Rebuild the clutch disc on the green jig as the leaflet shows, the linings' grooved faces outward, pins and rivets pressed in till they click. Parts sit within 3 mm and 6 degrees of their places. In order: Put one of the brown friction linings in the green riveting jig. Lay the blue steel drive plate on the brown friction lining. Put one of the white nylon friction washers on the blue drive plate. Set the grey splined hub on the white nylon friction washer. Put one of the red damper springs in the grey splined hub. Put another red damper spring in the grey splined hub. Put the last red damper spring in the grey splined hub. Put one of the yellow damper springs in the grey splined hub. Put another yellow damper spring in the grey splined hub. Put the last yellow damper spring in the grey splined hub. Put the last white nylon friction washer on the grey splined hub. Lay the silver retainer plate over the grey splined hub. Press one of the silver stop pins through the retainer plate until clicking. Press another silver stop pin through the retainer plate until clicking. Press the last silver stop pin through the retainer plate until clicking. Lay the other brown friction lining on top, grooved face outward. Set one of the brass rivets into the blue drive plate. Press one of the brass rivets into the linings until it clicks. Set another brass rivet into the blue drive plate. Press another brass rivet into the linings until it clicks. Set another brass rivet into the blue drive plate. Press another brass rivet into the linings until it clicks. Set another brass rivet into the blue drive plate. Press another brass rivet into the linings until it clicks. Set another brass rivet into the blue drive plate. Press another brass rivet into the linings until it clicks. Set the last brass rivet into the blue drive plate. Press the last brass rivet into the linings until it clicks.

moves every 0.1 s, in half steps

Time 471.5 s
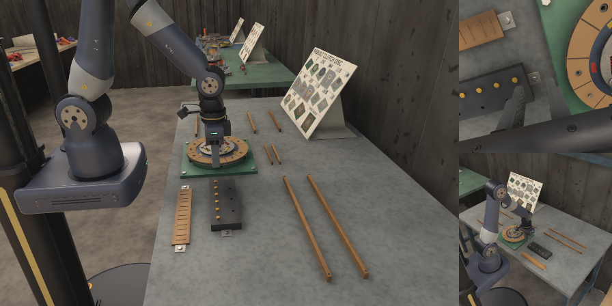C527 R487605440500600501492499600025e436477441

R497532452
R497530480
R499520496
hold
hold
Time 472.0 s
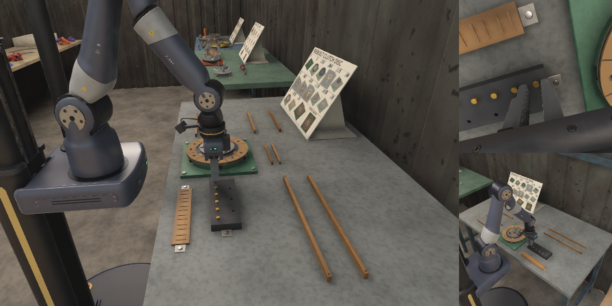C527 R487611433500600500492500600018e442480438

hold
R500506500
R500512500
R500514500
R500514500
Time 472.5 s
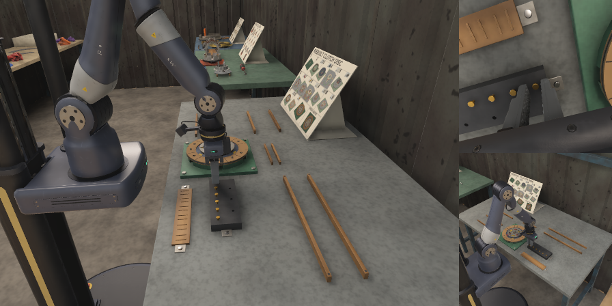C527 R487614433500600500492500600018e444481438

hold
hold
R499500499500500500482
hold
hold
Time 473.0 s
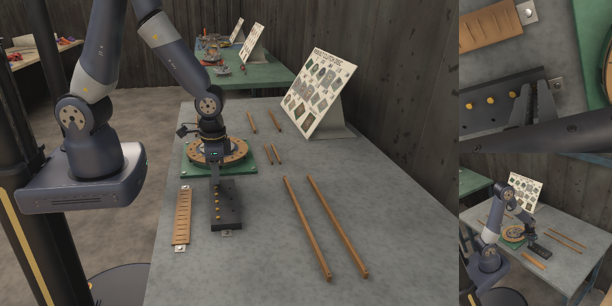C527 R487614433500600500492500600009e445481438

hold
R499498501
hold
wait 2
R499486499
R499470501
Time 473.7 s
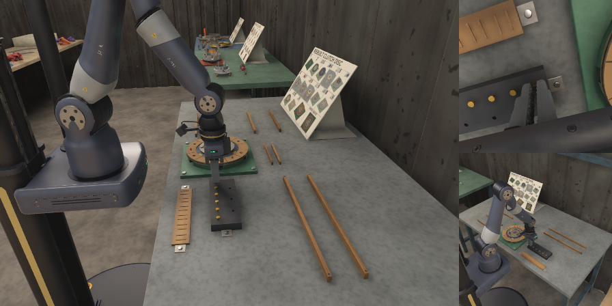C527 R487612433500600500492500600008e444481438

R500452514
R500446534
R502462562
R505486585
R507500589
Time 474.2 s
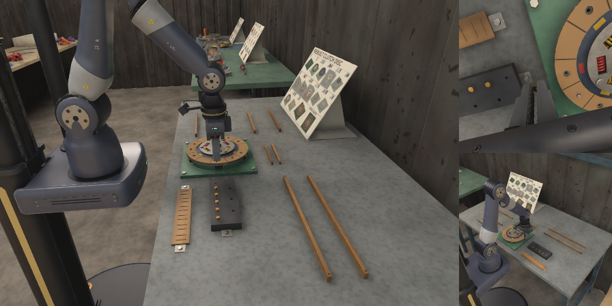C527 R488603449500600499492501600008e435477444

R504506578
R501516550
R501524524
R500516506
R500504500
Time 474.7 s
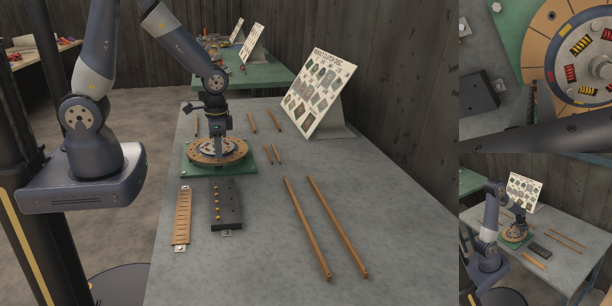C527 R488607458500600500492500600008e439479449

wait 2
R499500499
hold
R497504497
R497508497
R499510499
